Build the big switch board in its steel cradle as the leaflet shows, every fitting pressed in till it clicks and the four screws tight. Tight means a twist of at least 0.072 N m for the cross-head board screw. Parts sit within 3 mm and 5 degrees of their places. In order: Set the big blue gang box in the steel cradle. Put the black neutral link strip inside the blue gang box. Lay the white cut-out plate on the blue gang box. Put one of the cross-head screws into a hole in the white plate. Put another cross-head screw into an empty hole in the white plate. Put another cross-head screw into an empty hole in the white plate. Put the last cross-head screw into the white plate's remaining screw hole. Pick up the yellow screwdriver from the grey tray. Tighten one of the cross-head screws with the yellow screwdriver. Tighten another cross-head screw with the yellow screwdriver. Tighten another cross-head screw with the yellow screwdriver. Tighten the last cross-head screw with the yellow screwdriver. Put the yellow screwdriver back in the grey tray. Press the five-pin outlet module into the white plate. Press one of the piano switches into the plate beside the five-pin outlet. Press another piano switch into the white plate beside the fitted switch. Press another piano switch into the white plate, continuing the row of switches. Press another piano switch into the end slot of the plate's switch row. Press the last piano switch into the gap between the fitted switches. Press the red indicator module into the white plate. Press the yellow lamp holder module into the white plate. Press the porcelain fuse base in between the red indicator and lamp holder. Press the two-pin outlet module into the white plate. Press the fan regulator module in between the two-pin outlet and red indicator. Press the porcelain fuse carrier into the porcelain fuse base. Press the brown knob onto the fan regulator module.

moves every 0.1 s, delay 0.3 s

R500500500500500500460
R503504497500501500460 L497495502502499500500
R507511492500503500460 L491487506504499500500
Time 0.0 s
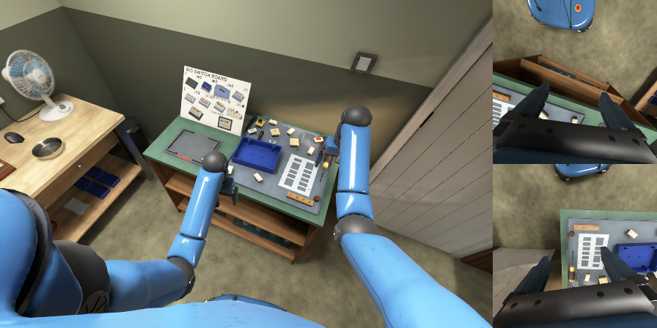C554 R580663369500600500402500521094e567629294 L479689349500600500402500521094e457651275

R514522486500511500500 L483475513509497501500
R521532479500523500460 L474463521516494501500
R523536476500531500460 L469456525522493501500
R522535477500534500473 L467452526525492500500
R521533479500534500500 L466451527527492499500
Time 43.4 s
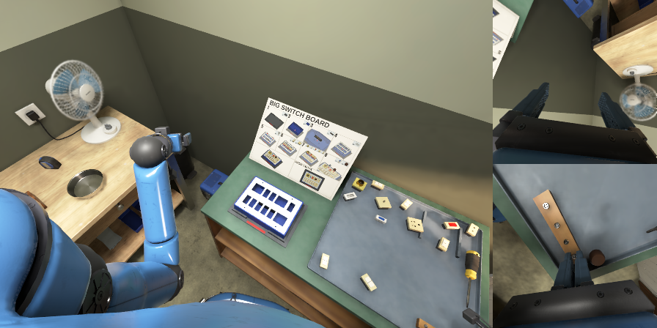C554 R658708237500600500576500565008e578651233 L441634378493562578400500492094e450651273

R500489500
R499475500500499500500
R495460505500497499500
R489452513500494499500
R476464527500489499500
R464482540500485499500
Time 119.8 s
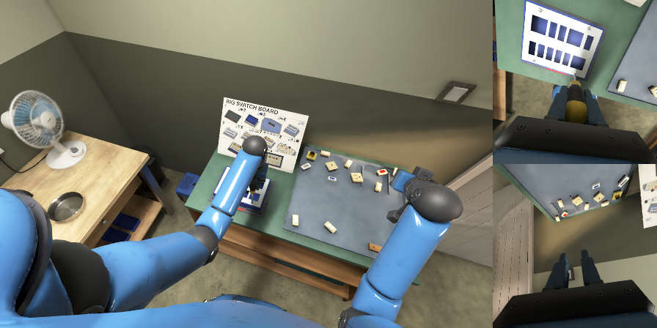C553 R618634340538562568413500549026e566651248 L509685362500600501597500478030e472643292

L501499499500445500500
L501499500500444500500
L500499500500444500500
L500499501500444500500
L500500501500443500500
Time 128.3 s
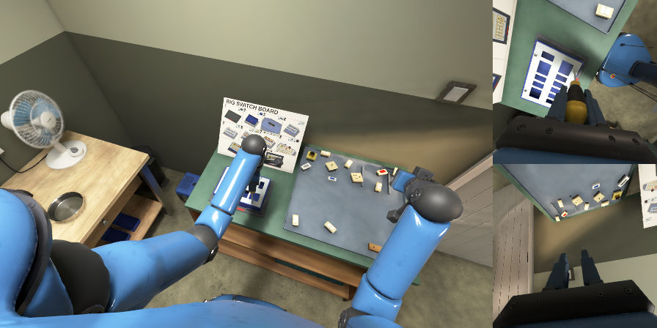C553 R618634340538562568413500549026e566651248 L508685362500600500490500400030e472643293

L500503501500553500500
L500503501501554500500
L500503501501554500500
L501503501501553500500
L501503501500553500500
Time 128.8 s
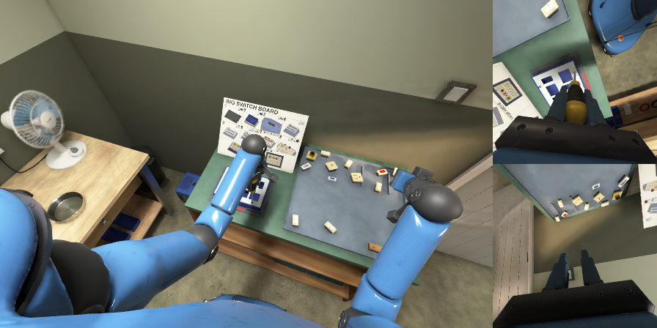C553 R618634340538562568413500549026e566651248 L508685362500600499415500447030e472643293

L501503501500554500500
L501503500501554499500
L501503500501553499500
L501503500500553500500
L501503500500554500500
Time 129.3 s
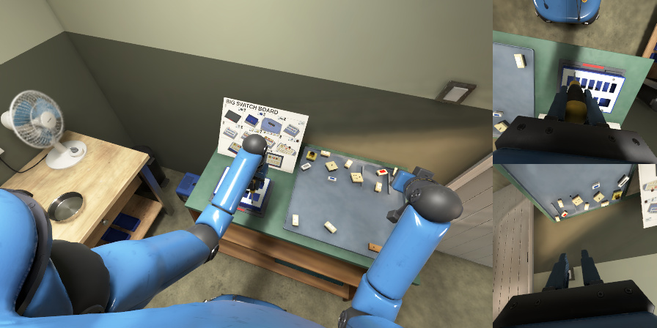C553 R618634340538562568413500549026e566651248 L509685362500600499411500545030e472642294

L501503500500554499500
L500503500500553499500
L500503500500554499500
L500503499500554499500
L501503499500553500500
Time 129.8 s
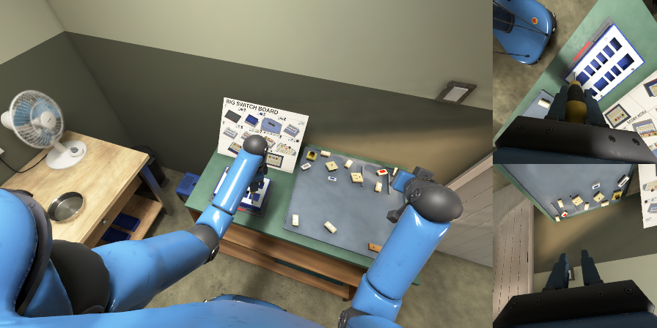C553 R618634340538562568413500549026e566651248 L509685362499600500490500600030e472642293

L501503499500553500500
L500503499500554499500
L499503499499554499500
L499503500499553500500
L499503500500549500500
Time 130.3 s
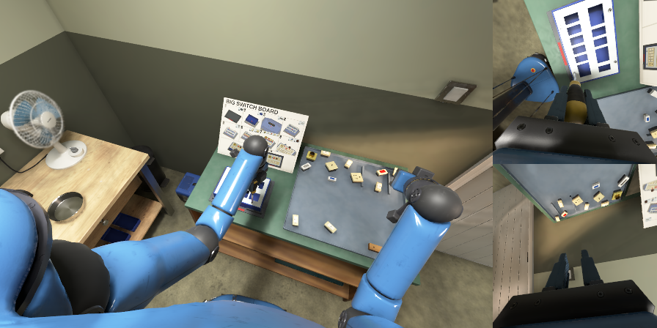C553 R618634340538562568413500549026e566651248 L509685362499600500579500561030e472643293

L499503499500531500500
hold
L500503500499503500500
L500503500499501500500
L500502500
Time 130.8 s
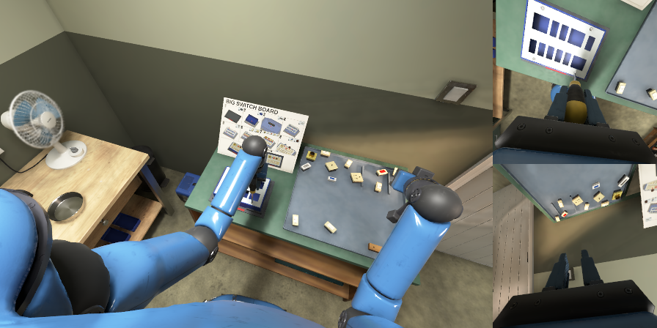C553 R618634340538562568413500549026e566651248 L509686362500600501598500479030e472643292

L500498499500496500500
L500494499500488500500
L500494500500472500500
L500497500500456500500
L500499500500449500500
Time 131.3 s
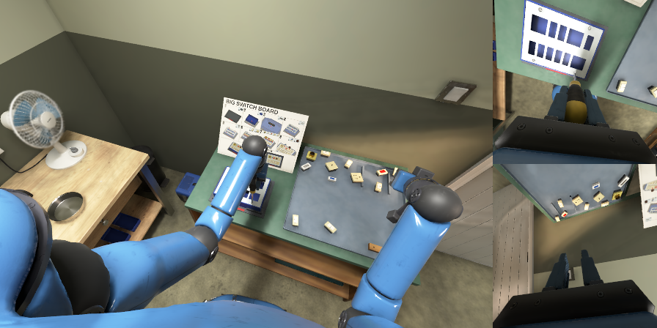C554 R618634339538562568413500549026e566651248 L509685361500600501598500480030e472643292

L501499500500448500500
L501499500500449500500
L500500501500448500500
L500500501500448500500
L500499500500448500500
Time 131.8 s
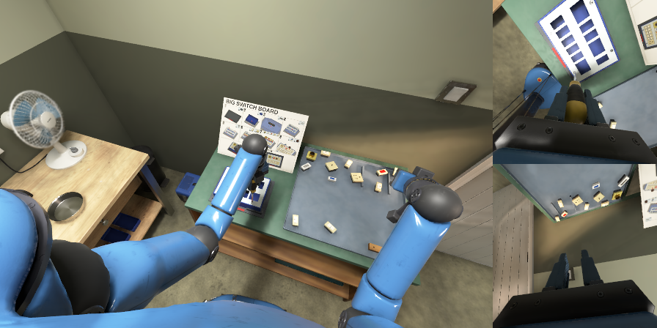C553 R618634339538562568413500549026e566651248 L509684362500600500583500555030e472643293

L500499500500448500500
L500499500500448500500
L499499501500448500500
L499499501500448500500
L500500500500448500500
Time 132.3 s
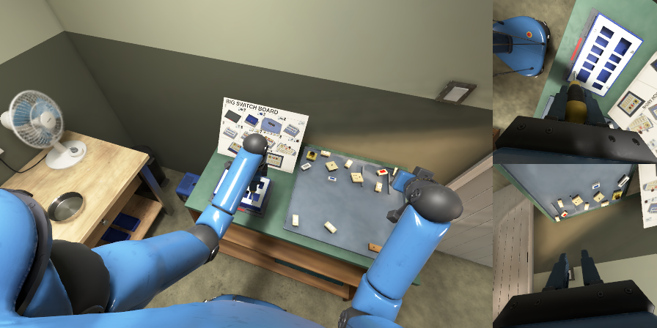C554 R618634339538562568413500549026e566651248 L509684362500600500498500600030e472642293

L500500500500448500500
L499499500500448500500
L499499500500452500500
L500502499500470500500
L500505500
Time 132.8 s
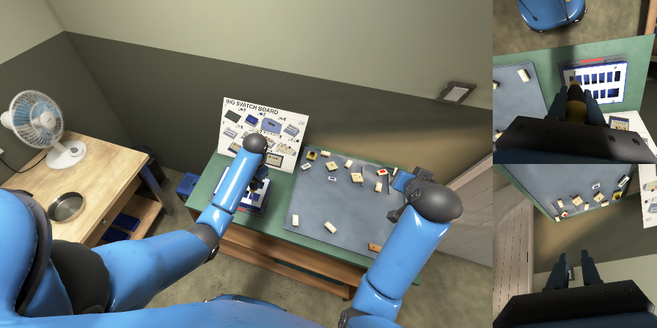C554 R618634339538562568413500549026e566651248 L509684362500600500415500552030e472642293

L500506500
L500505500501503500500
L500505500501522499500
L500505500500543499500
L500505501500552500500
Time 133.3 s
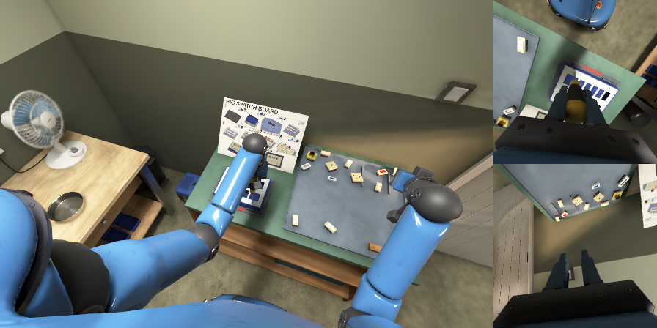C553 R618634340538562568413500549026e566651248 L509685362500600499400500508030e472642294

L501505500500554500500
L501505500500554500500
L501505499501554499500
L500505499500554499500
L500505500500554499500
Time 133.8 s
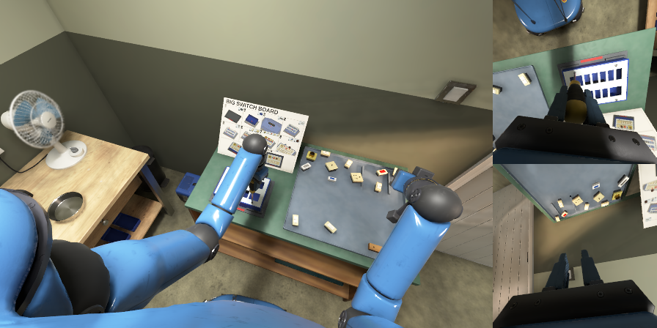C553 R618634340538562568413500549026e566651248 L509685362500600499432500573030e472642294

L500505500500554499500
L500505499500554500500
L500505499500554500500
L500505499500550500500
L500505500500532499500
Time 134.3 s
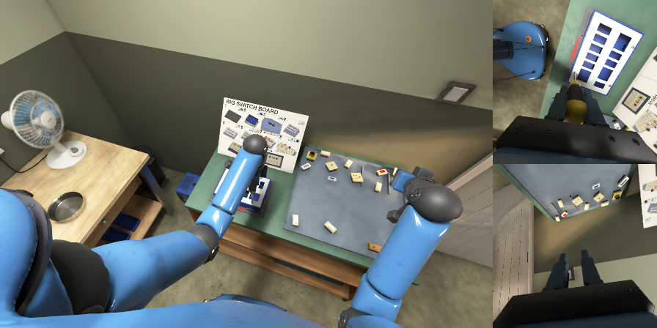C553 R618634340538562568413500549026e566651248 L509685362500600500526500596030e472642294

L500505500500513499500
hold
hold
L500504500500497500500
L500502500500492500500
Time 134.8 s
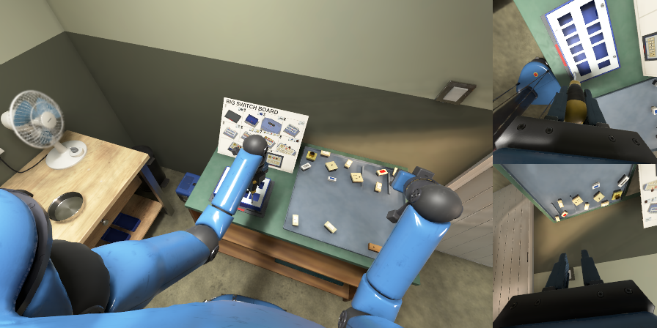C553 R618634340538562568413500549026e566651248 L509685362500600500581500559030e472643293

L500496500500493499500
L500489500500494499500
L500485500500482500500
L501485501500466500500
L502486505500455500500
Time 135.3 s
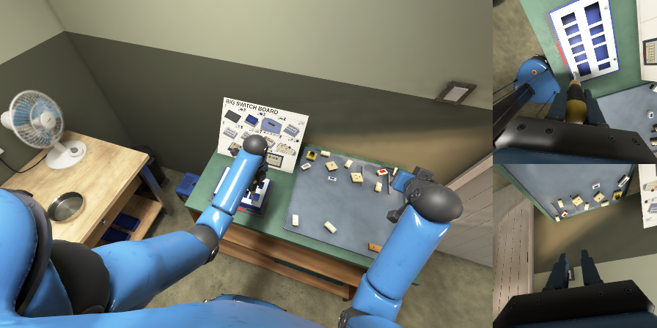C554 R618634339538562568413500549026e566651248 L509685362500600500576500565030e472643293

L504489510500449500500
L505494514500448500500
L505498517500448500500
L505500517500447500500
L505499517500447500500
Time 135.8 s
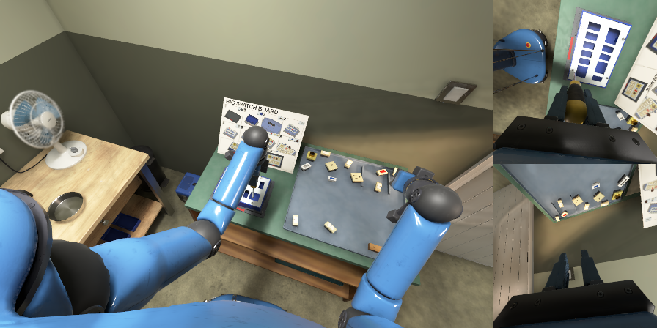C553 R618634340538562568413500549026e566651248 L510677364500600500519500598030e474641296

L505499516500448500500
L505499516500448500500
L505499516500447500500
L505499516501447500500
L505499515501448500500
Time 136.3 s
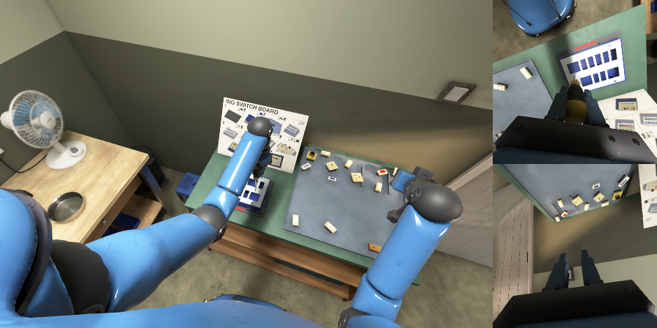C554 R618634339538562568413500549026e566651248 L513677373500600500427500568030e477635304

L505499516500448500500
L505499516500447500500
L505499515501447500500
L506499515501448500500
L506499515501448499500
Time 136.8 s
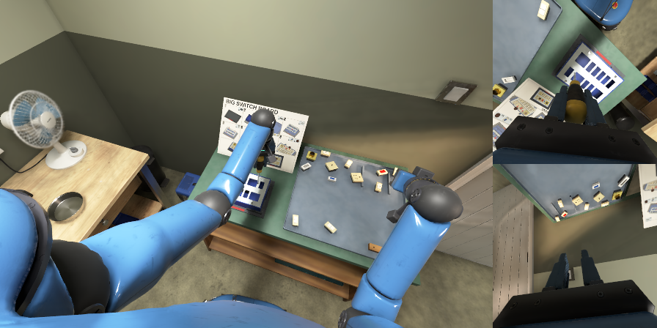C554 R618634339538562568413500549026e566651248 L516677382500600499403499475030e480628312

L506499515501448499500
L505500514500451500500
L504501510500462500500
L502502505500475500500
L501501502500487500500
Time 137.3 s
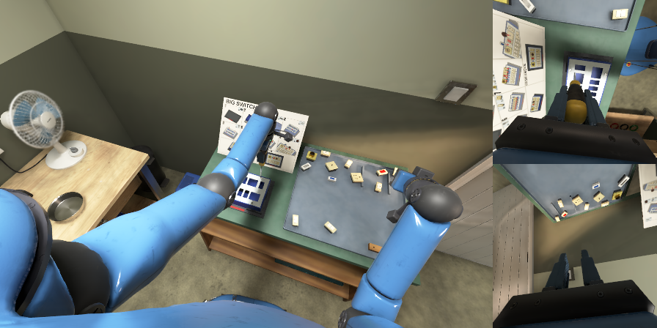C554 R618634339538562568413500549026e566651248 L519677391500600500470500405030e483619319

L500500500
hold
hold
hold
hold
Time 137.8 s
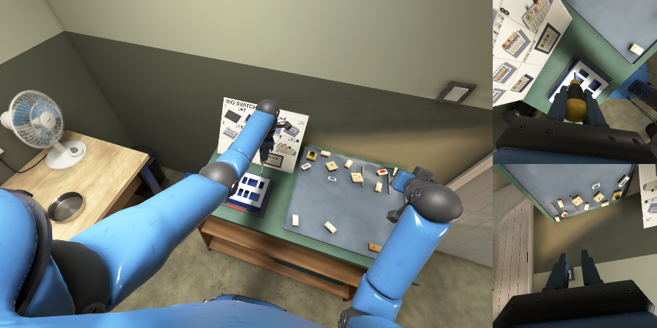C554 R618634339538562568413500549026e566651248 L520678394500600500512500401030e485614322

hold
L500502500500507500500
L499505500501514500500
L499508500501516500500
L499510500500516500500
L499508500500516500500
L499506500500515500500
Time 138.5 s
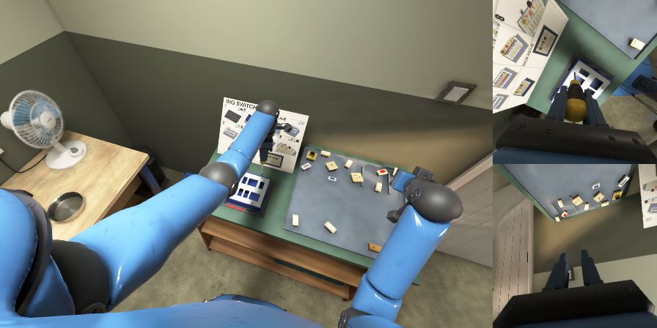C554 R618634339538562568413500549026e566651248 L520679394500600500501500400030e485614322

L499506500500509500500
L499505500500503500500
L499506500
L499507500500504501500
L499507500500523501500
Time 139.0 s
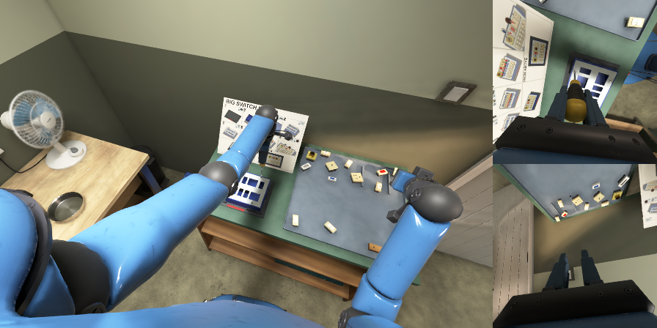C554 R618634339538562568413500549026e566651248 L520684394501600500475500403030e485613323

L499507501500544500500
L499507501500553500500
L500507501501555501500
L500507501501555501500
L500507501501555500500
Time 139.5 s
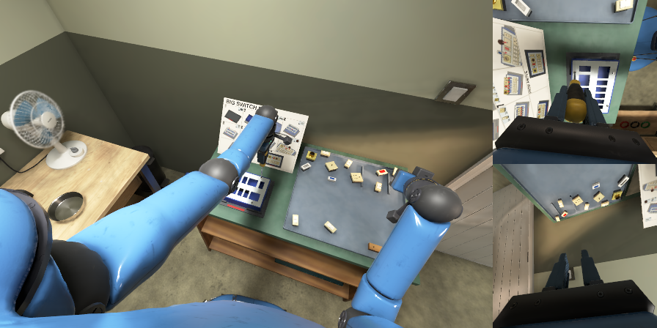C553 R618634340538562569413500549026e566651249 L520684395501600500443500418030e485612325

L501507501500555500500
L501507501500555500500
L501507501501555500500
L502507500501555500500
L502507500501556500500
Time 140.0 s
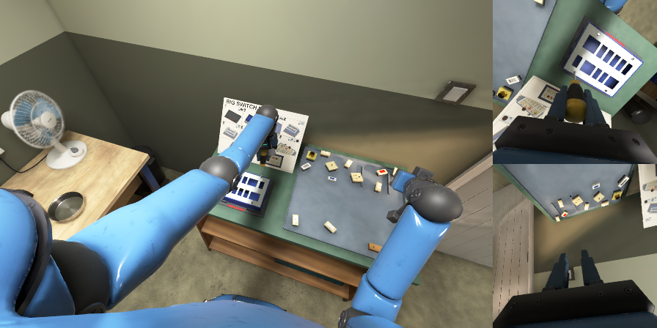C553 R618634340538562569413500549026e566651249 L520684395500600499400500509030e486610326

L501507500500556499500
L501507499500555499500
L501507499500555499500
L501507498500555499500
L501507498500555499500
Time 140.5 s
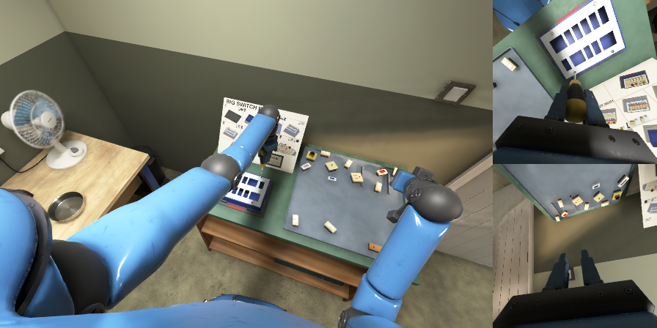C553 R618634340538562569413500549026e566651249 L521684395499600499460500591030e487609326

L500507498500556499500
L500507498500555499500
L499507498500555499500
L499507498499556499500
L499507498499556499500
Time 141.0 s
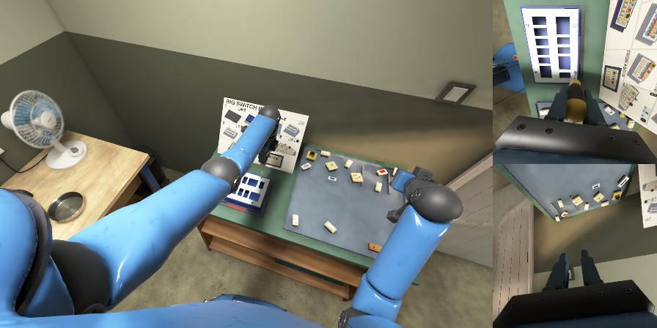C553 R618634340538562568413500549026e566651248 L521684395499600500559500580030e486611325

L499507498499551500500
L499507498499531500500
L499507498499511500500
hold
hold
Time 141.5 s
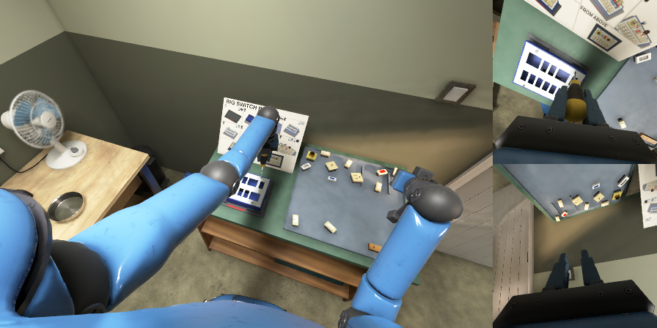C553 R618634340538562568413500549026e566651248 L521684394499600501600501490030e486613323

L499500498499496499500
L500495498499488499500
L501494499499470500500
L502495499500452500500
L501498499500445500500
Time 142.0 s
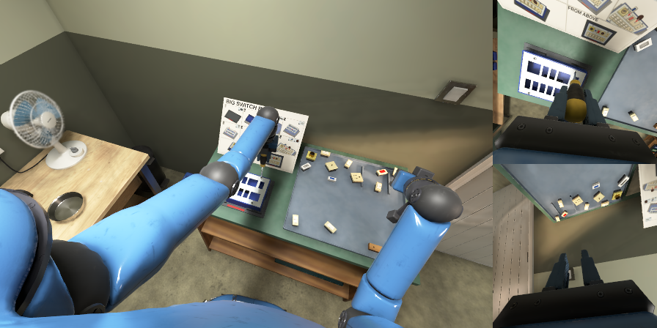C553 R618634340538562568413500549026e566651248 L520684394500600501598500483030e485614322

L501499500500444500500
L501499502500444500500
L501499502500444500500
L500499502500444500500
L500500501500443500500
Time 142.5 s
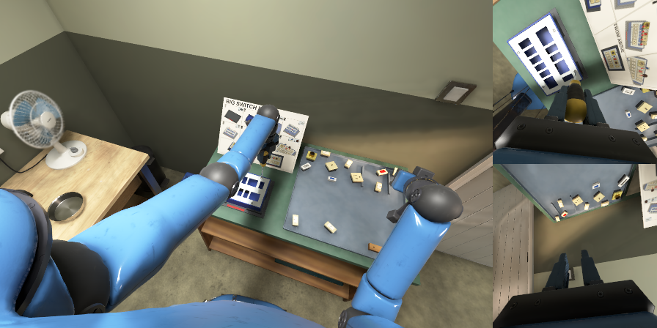C553 R618634340538562568413500549026e566651248 L521682394500600500578500563030e485614323

L499499501500443500500
L499499501500444500500
L499499501500444500500
L499500500500444500500
L499500500500443500500
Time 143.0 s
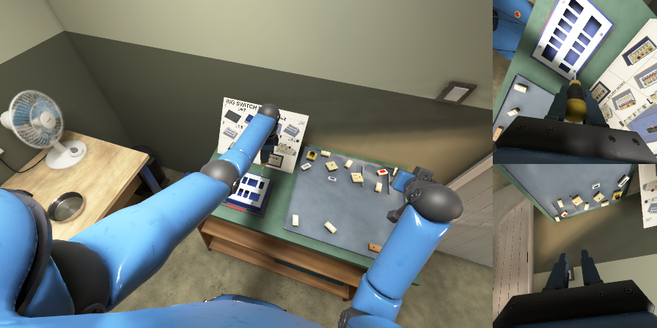C554 R618634339538562568413500549026e566651248 L521682394500600500481500598030e486612323

L498500500500443500500
L498499500500444500500
L498499500500444500500
L499499499500443500500
L499499499500443499500
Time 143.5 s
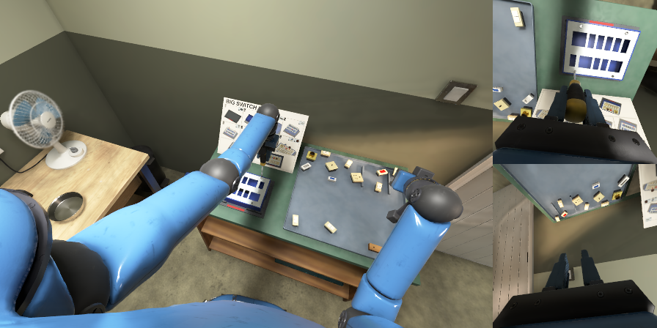C554 R618634339538562568413500549026e566651248 L520682395500600500404500529030e486612324

L499500498500444500500
L499500498500444500500
L499499498500443500500
L499500498500447500500
L500502499500468500500
